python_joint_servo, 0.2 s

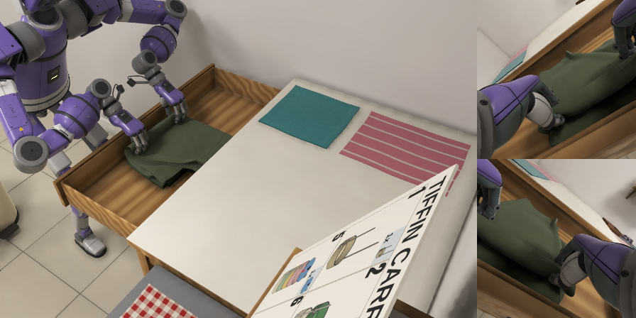R joints 81 25 -83 129 8 -105 86, 413 2 760, 9 0 -100, 100 0 9, 10, tips 15 34 124, 20 59 125, 4 59 125, -12 58 122. L joints 78 66 -79 141 13 -76 82, 414 181 758, 9 0 -100, -100 0 -9, 10, tips 16 -34 125, 22 -59 126, 4 -59 125, -12 -57 122. Torso joints 326. Base. Camera 1352 -728 1744, -43 59 -68, 82 57 -3
right.servo_j([1.408, 0.438, -1.449, 2.255, 0.147, -1.824, 1.497])
right.gripper.move(0.010)
right.move_thumb(0.015, 0.034, 0.124)
right.move_index(0.020, 0.059, 0.125)
right.move_middle(0.004, 0.059, 0.125)
right.move_ring(-0.012, 0.058, 0.122)
left.servo_j([1.357, 1.148, -1.372, 2.462, 0.232, -1.332, 1.435])
left.gripper.move(0.010)
left.move_thumb(0.016, -0.034, 0.125)
left.move_index(0.022, -0.059, 0.126)
left.move_middle(0.004, -0.059, 0.125)
left.move_ring(-0.012, -0.057, 0.122)
torso.move(0.326)
base.move(0.000, 0.000, 0.000)

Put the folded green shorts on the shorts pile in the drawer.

right.servo_j([1.410, 0.438, -1.440, 2.248, 0.161, -1.819, 1.491])
right.gripper.move(0.018)
right.move_thumb(0.015, 0.028, 0.124)
right.move_index(0.022, 0.066, 0.125)
right.move_middle(0.004, 0.065, 0.125)
right.move_ring(-0.012, 0.064, 0.122)
left.servo_j([1.364, 1.144, -1.367, 2.453, 0.252, -1.331, 1.426])
left.gripper.move(0.018)
left.move_thumb(0.015, -0.029, 0.124)
left.move_index(0.020, -0.066, 0.125)
left.move_middle(0.004, -0.065, 0.125)
left.move_ring(-0.012, -0.064, 0.122)
